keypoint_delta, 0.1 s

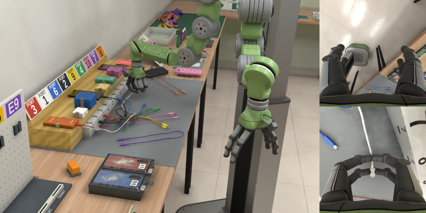R -103 862 2117, -1 100 0, -74 0 67, 0, tips 18 -6 130, 18 5 130, -18 11 130, -18 -12 130. L 293 638 1112, 0 100 0, -93 0 -38, 126, tips 18 74 147, 18 -74 147, -18 -74 147, -18 74 147. Base. Camera 893, 1 41 91, 100 -3 0

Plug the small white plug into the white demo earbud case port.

R503485498501499500500499499t500519483i500471473m500470476r500530476 L500500500 B500500500
